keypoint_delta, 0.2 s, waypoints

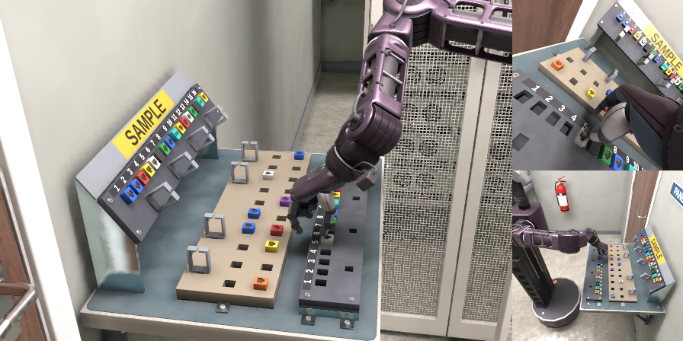R 66 547 808, 1 100 -1, -98 1 20, 16, tips 13 19 105, 13 59 105, 6 37 62, -8 34 55, -18 33 50. Base. Camera 597, -2 47 88, 100 5 0

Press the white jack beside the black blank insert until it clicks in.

R482494496493501501503501499t499500500i499500500m500500501r500500501l501500500 B500500500
